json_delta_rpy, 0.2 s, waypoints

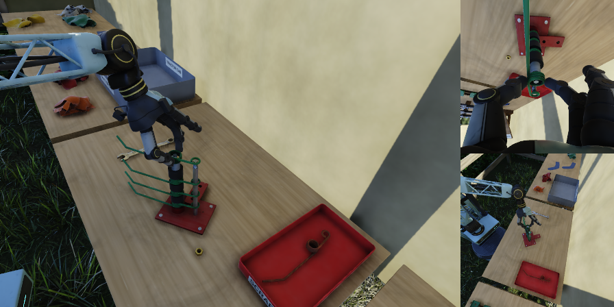R 614 274 243, 40 -19 -90, 58 81 9, 31, tips 0 -31 175, 30 95 176, 0 24 177, -30 103 174. Base. Camera 534 -294 716, 30 71 -64, 94 -33 9

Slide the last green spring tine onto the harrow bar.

{"arm": {"position": {"x": -0.2, "y": -0.7, "z": -12.7}, "rotation": {"roll": 0.1, "pitch": 0.0, "yaw": 0.0}, "grip": 0.11, "thumb": {"thumb_x": 0.0, "thumb_y": 22.1, "thumb_z": -7.7}, "index": {"index_x": 0.0, "index_y": 0.6, "index_z": -0.3}, "middle": {"middle_x": 0.0, "middle_y": -32.0, "middle_z": -13.9}, "ring": {"ring_x": 0.0, "ring_y": 5.7, "ring_z": -4.0}}}
